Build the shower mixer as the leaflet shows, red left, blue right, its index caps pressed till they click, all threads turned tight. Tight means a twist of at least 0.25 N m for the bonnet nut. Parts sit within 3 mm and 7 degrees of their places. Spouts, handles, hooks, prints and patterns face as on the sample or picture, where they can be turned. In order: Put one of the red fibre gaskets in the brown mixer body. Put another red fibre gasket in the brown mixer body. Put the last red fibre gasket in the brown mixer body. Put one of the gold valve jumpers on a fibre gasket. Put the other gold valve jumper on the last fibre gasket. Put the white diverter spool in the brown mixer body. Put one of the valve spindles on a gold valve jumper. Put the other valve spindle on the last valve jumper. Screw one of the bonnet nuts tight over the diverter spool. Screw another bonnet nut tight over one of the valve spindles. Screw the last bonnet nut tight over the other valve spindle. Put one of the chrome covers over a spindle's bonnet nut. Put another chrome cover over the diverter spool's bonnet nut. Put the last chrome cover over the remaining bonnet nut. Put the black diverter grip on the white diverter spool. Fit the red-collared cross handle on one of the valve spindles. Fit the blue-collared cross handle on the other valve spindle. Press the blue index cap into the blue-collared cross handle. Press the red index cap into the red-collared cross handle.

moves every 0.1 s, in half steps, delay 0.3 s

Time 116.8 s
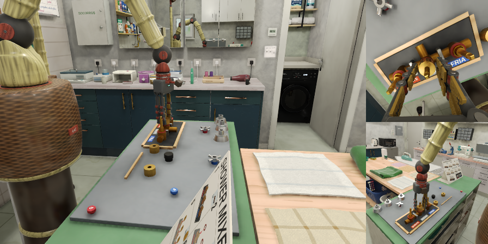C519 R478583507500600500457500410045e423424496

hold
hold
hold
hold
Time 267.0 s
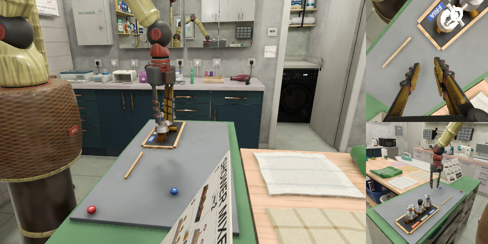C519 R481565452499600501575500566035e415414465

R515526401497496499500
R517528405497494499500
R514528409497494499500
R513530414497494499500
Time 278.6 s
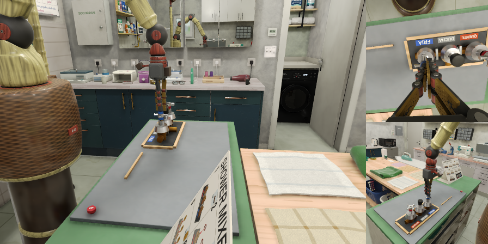C519 R475565487500600500522500598000e413410484

hold
hold
R495504499
R495506499
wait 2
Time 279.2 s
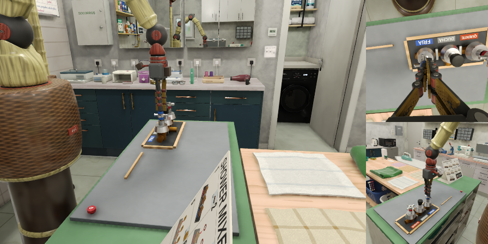C519 R475565487500600500522500598000e413410484

R495506499
R495508499
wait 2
R496498498
R498488497
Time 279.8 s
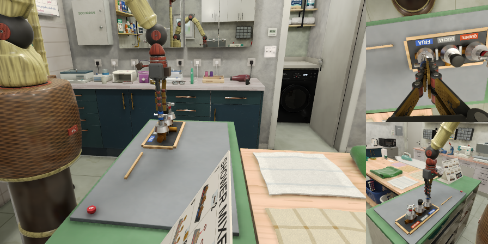C519 R475565487500600500522500598000e413410484

R497478490500502500500
R492472482500504500500
R479476452502510499500
R472484424502516499535
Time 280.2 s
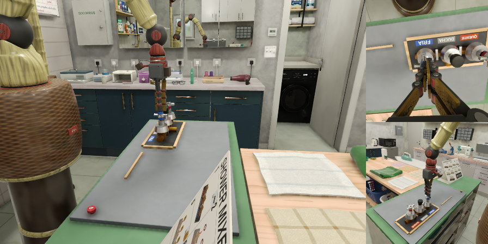C519 R475565487500600500522500598000e413410484

R465498400500522500500
R465508391498524501500
R464518389498524501500
R464522389500524500500
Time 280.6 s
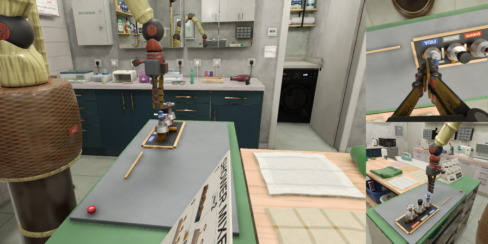C519 R472561479500600500528500596000e408406479

R460526391498524501500
R462526390497524499500
R463528392497524499500
R463530392498524501500
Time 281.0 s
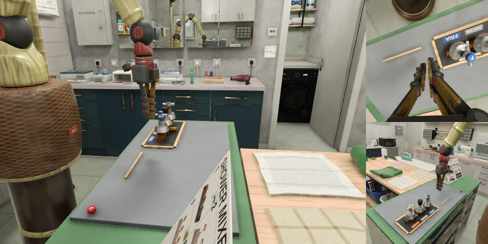C519 R465564457500600501544499590008e407407468

R463530392498524501500
R464530394498524501500
R465530396497524499500
R467530399497522499500
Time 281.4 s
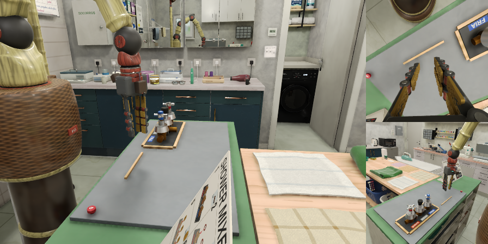C519 R458570434500600501559499581035e407411455

R466528402497522499500
R468528405498522501500
R468528410498522501500
R472528412497520499500
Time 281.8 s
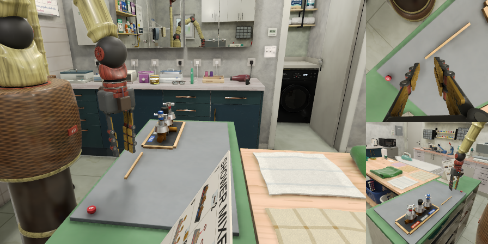C519 R451577413500600501572499570035e406416441

R472526417497518499500
R473526421498518501500
R475526429498516501500
R478524441497514499500
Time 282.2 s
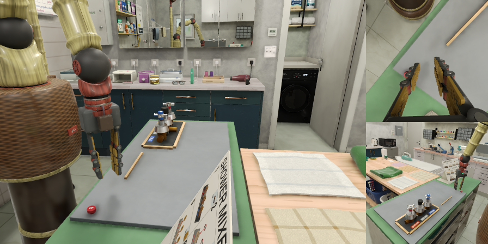C519 R445583393500600501581499558035e404423428

R484518461497510499500
R490512478
R496504493498502501500
hold
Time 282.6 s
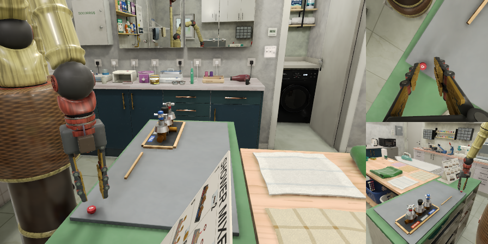C519 R440589378500600501588499548035e402430418

hold
hold
hold
hold
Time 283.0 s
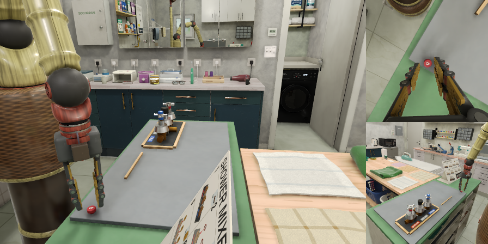C519 R439591375500600500589500546035e402432416

hold
R499496505
hold
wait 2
R499508503
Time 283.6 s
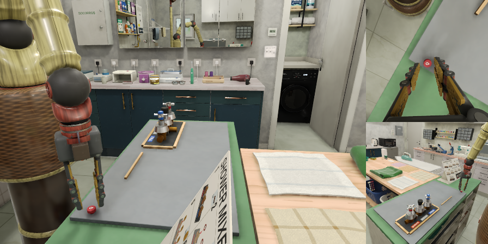C519 R439591375500600500589500546035e402432416

R499518503500500500481
R499522505
R499514503
R498508504
hold
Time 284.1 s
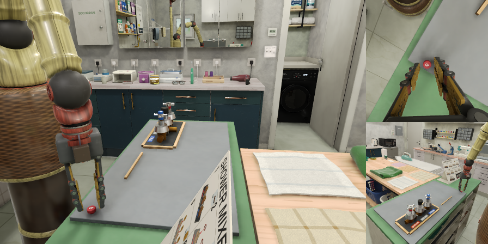C519 R439593376500600500589500546035e403433416

hold
hold
hold
R498496501500500500493
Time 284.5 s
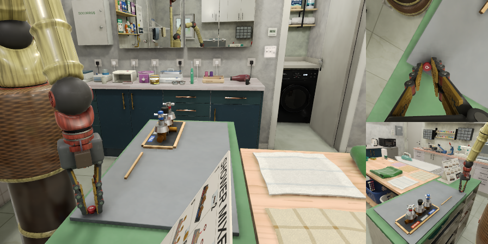C519 R439596376500600500589500546021e403435415

R499496503500500500504
hold
hold
R499484505499498498500
R500468512499494498500
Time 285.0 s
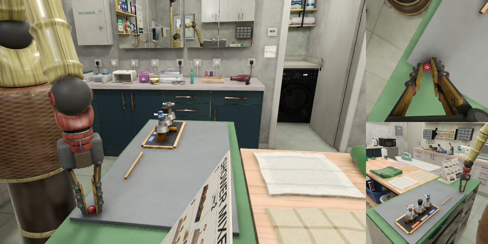C519 R439596376500600500589500546020e403435415

R505452529500484500500
R510444550501474502500
R515446565498466501500
R518452571500462500500
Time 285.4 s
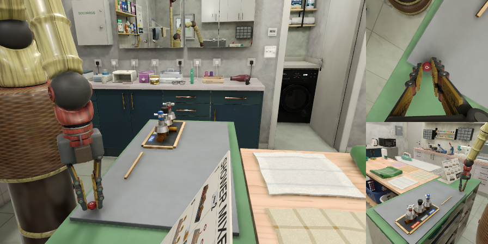C519 R439592377501600500587499548020e402433416

R517460573501460502500
R518466571503460501500
R518470571502460499500
R517470573502460499500
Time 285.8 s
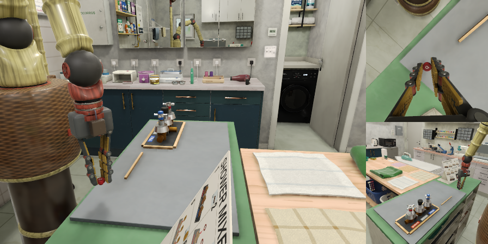C519 R443582390500600499573500568020e402423426

R517472573500460500500
R517474573500460500500
R517476573500458500500
R517476573503460501500
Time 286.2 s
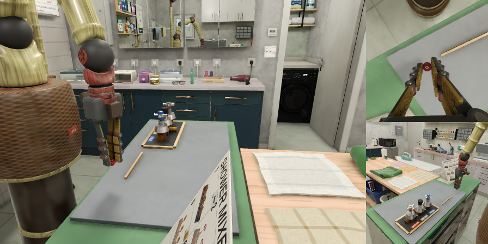C519 R447576405500600500550500586020e403417436

R515476574503460501500
R517476573502460499500
R516478572500460500500
R516480572500460500500
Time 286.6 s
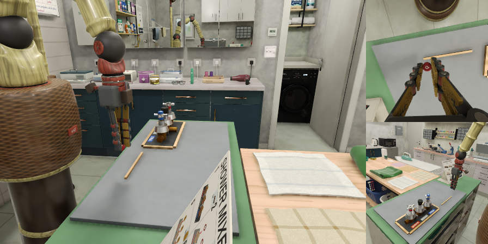C519 R450572419500600500524500597020e403413445

R519480572500460500500
R517480573502460499500
R516480572503460501500
R515480570503460501500
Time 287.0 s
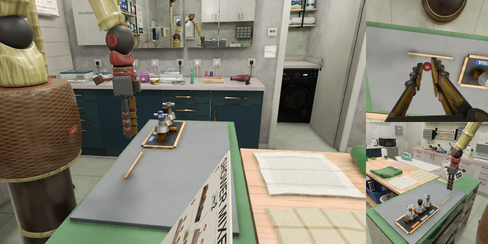C519 R454568434500600499495501600020e404409455

R517482569502460499500
R518482571502460499500
R518482571500460500500
R517482569500462500500
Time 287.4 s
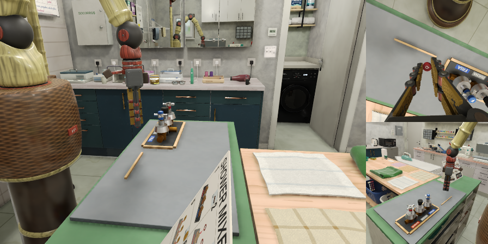C519 R458565449500600500466500594020e404407463

R516482567502462499500
R516482567502462499500
R515484565503462501500
R515486565501462502500
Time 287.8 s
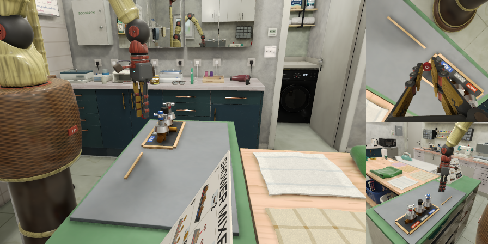C519 R462562464500600499441501581020e404405472

R514486564502462499500
R515486563502464499500
R514486561502464499500
R514486561500464500500
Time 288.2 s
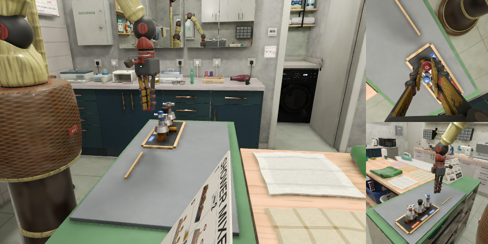C519 R466559478499600499421500562020e404404479

R514488561502464499500
R514488561502466499500
R512492557503466501500
R512492557500466500500
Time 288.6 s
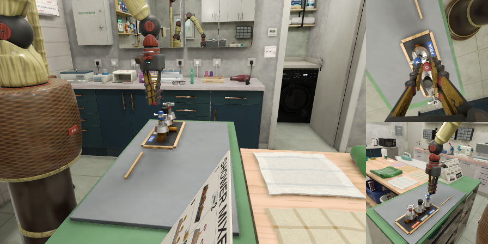C519 R469557491500600499408500539020e404404485

R514492556500466500500
R512492557502468499500
R510494554502468499500
R512496553502470499500
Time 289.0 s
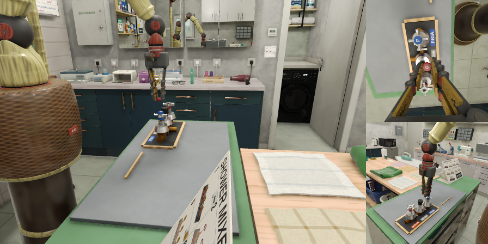C519 R473556504500600499401500516020e406405491

R512498553500470500500
R513500550500470500500
R510504550500470500500
R511506547502472499500
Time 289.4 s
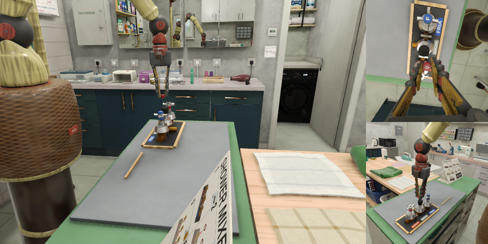C519 R476555515500600500400500493020e407406497

R509518543502474499500
R509524539502478499500
R502526524502486499500
R502518511502492499500
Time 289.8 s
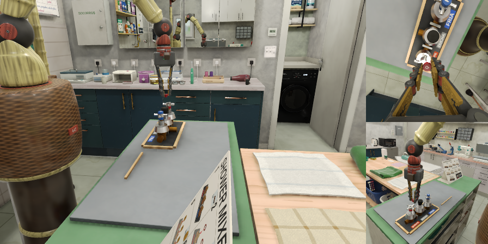C519 R478557526500600499404500473020e410409502

R497508499
R496500498
hold
hold
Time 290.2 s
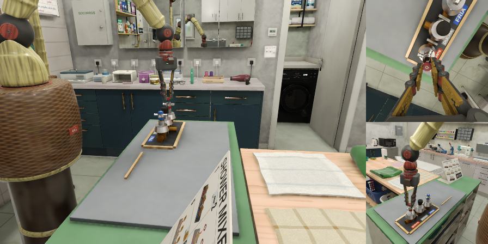C519 R480562531500600500407500463020e413414506

hold
hold
R498496497
R497496495
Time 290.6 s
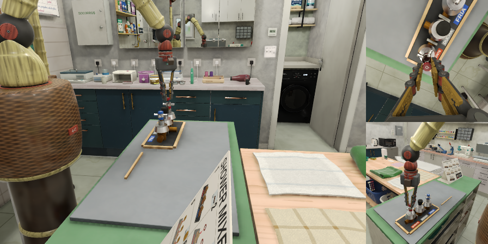C519 R479563530500600500407500464020e413414506

hold
hold
Re517504506
hold
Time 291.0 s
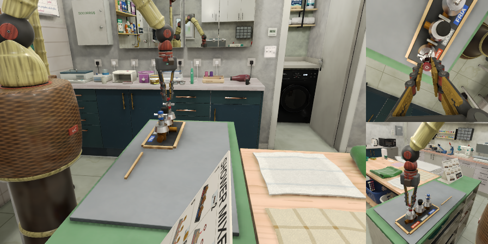C519 R480563530500600500407500464020e413414506

R500498496
R503500489
R503502485
R503506485500502500500
